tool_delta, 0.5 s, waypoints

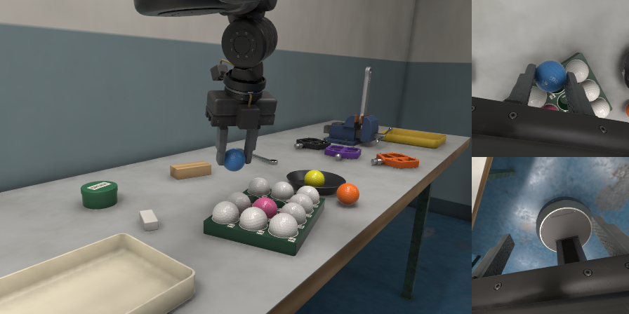R 430 30 500, 0 100 0, 100 0 9, 110. L 2 163 637, -9 96 26, 94 0 33, 41. Camera 258, 1 25 97, 100 -3 0

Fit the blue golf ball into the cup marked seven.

R500500500500500500500 L440557484500468500489
